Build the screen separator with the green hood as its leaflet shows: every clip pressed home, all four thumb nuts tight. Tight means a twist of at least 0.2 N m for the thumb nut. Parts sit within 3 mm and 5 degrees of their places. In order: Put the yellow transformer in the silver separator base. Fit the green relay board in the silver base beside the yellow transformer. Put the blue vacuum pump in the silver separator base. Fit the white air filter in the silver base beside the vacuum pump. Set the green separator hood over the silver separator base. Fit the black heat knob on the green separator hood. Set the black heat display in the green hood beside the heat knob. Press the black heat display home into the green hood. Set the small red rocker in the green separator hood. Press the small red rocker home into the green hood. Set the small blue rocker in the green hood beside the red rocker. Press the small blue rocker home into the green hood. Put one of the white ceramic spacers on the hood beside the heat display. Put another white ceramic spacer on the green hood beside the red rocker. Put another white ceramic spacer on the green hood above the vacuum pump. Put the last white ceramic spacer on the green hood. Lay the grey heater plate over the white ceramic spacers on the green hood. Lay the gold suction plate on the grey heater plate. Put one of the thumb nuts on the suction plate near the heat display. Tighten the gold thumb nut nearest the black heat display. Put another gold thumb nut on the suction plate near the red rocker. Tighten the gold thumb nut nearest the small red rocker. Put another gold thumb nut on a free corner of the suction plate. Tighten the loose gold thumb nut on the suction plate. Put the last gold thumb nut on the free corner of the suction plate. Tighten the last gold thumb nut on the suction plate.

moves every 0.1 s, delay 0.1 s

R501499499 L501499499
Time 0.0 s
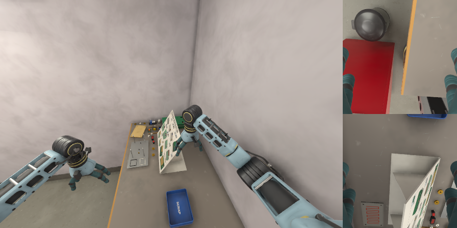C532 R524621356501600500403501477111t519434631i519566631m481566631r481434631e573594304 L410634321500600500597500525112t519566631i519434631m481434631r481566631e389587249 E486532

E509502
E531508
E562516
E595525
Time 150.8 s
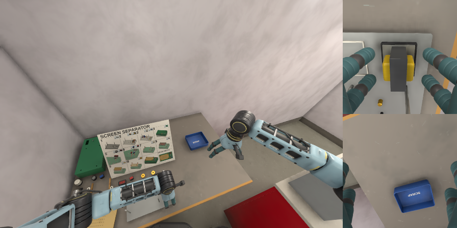C543 R565632322500600500400500500111t519434631i519566631m481566631r481434631e617579265 L496689289500600500532500405050t519532631i519466631m481463631r481534631e427616262 E500543

Li500502500
hold
Li500501500
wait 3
L500488499
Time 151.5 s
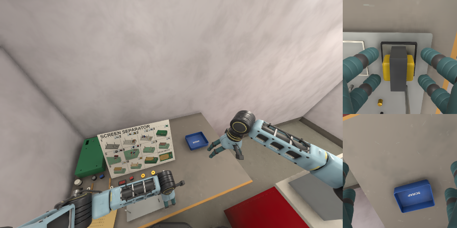C543 R565632322500600500400500500111t519434631i519566631m481566631r481434631e617579265 L496689289500600500532500405046t519531631i519469631m481468631r481531631e427616262 E500543

L500476500
L500465500
L499461500
L499459500
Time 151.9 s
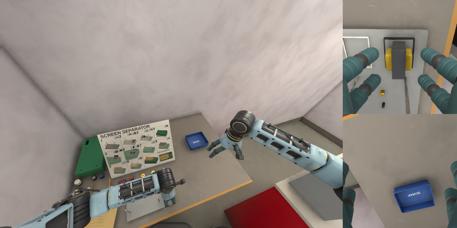C543 R565632322500600500400500500111t519434631i519566631m481566631r481434631e617579265 L496681290500600500531500405046t519531631i519469631m481468631r481531631e425616262 E500543

L499461499500500500500
L499472498
L499484498
hold
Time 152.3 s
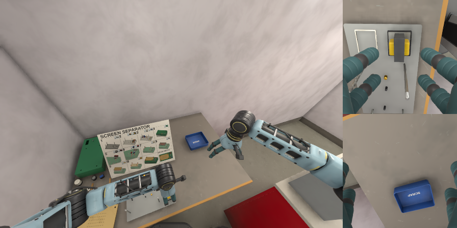C543 R565632322500600500400500500111t519434631i519566631m481566631r481434631e617579265 L496670289501600500531500405046t519531631i519469631m481468631r481531631e424614263 E500543

hold
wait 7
L499499500
L500497503500501499500
L502493508501501497500e501501498
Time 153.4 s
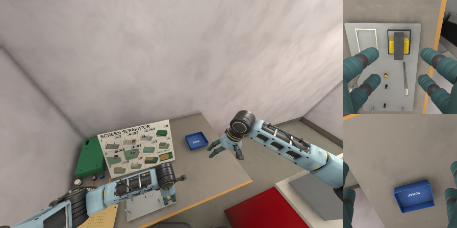C543 R565632322500600500400500500111t519434631i519566631m481566631r481434631e617579265 L496669289500600500532500405046t519531631i519469631m481468631r481531631e424614264 E500543

L503488516501502494500e502504493
L501483524502503492500e504507487
L496479532503504490500e505510482
L487478539505503489500e506511477
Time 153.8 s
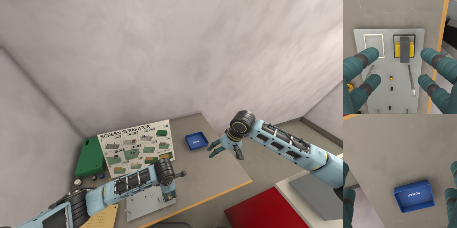C543 R565632322500600500400500500111t519434631i519566631m481566631r481434631e617579265 L497665295507600501529499404046t519531631i519469631m481468631r481531631e425616261 E500543

L474479544506503490500e507512472
L456483545506501492500e507512467
L437490541506500494500e507512463
L418498533506499497500e507511459
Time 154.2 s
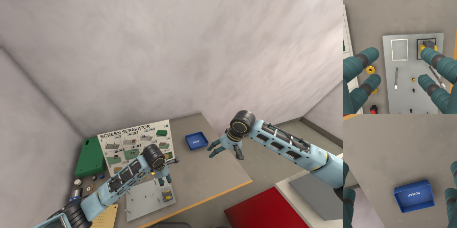C543 R565632322500600500400500500111t519434631i519566631m481566631r481434631e617579265 L489659310519598506526501403046t519531631i519469631m481468631r481531631e427620251 E500543

L400507521505498501500e506509457
L387514504503497505500e506506455
L380519486500496508500e505503455
L379522469498496511500e505501456
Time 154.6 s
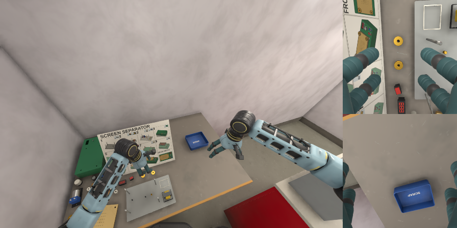C543 R565632322500600500400500500111t519434631i519566631m481566631r481434631e617579265 L462660317521597510527504404046t519531631i519469631m481468631r481531631e428622240 E500543

L385521455495497512500e504499459
L395518446494498513500e504498463
L410513444493498512500e503496468
L428509448493498510500e502496474
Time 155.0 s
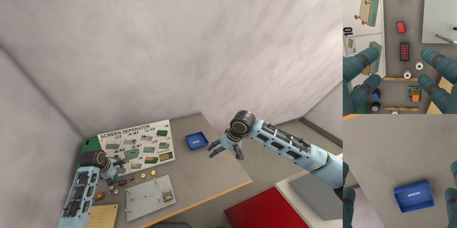C543 R566632322500600500400500500111t519434631i519566631m481566631r481434631e617579265 L421667304509599507530504405046t519531631i519469631m481468631r481531631e430622224 E500543

L448506458494499508500e502496482
L468503472
L484501485497500503500
hold
